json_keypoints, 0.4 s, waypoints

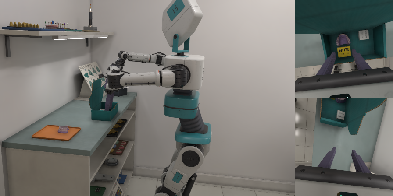R 591 -238 137, 32 18 -93, 93 11 34, 60. L 504 13 63, 16 2 -99, 11 -99 0, 63. Base. Camera -103 1579 547, 21 -95 -24, -97 -23 4
{"right": {"points": [551.9, -259.4, 248.5, 553.3, -242.4, 123.2, 628.0, -234.0, 150.7]}, "left": {"points": [484.9, 10.9, 181.8, 508.4, -28.1, 63.3, 499.1, 54.2, 63.3]}, "base": [0.0, 0.0, 0.000]}

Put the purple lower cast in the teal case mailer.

{"left": {"points": [490.0, 53.3, 235.9, 516.7, 7.0, 117.3, 500.4, 106.5, 117.6]}, "base": [0.1, 0.0, 0.000]}
